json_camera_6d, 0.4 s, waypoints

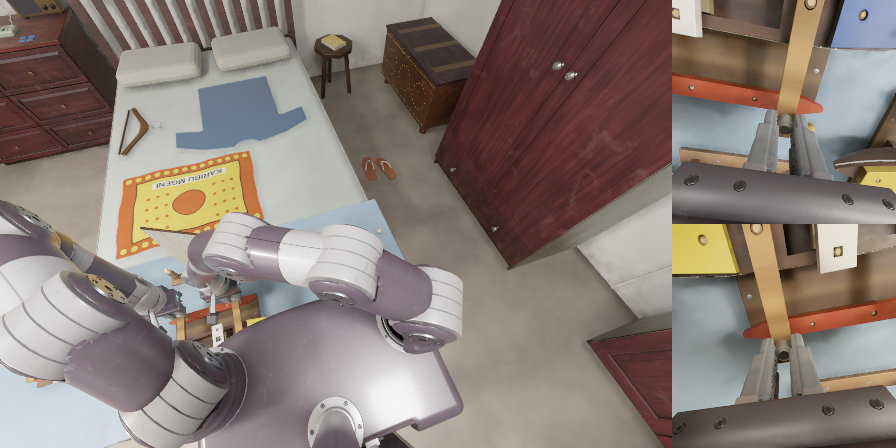R -311 217 814, -1 49 87, -95 27 -16, 17. L -461 258 789, -2 50 87, -95 26 -17, 17. Base. Head -18 60. Camera 912, 0 -50 -86
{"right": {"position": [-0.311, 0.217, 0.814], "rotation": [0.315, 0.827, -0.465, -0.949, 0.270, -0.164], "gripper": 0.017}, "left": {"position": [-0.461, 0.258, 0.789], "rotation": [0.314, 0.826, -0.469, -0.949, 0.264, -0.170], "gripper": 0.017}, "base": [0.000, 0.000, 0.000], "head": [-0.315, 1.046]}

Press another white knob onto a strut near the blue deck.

{"right": {"position": [-0.307, 0.225, 0.826], "rotation": [0.316, 0.821, -0.476, -0.949, 0.275, -0.154], "gripper": 0.000}, "left": {"position": [-0.459, 0.266, 0.799], "rotation": [0.313, 0.819, -0.482, -0.950, 0.270, -0.158], "gripper": 0.000}, "base": [0.000, 0.000, 0.000], "head": [-0.315, 1.046]}
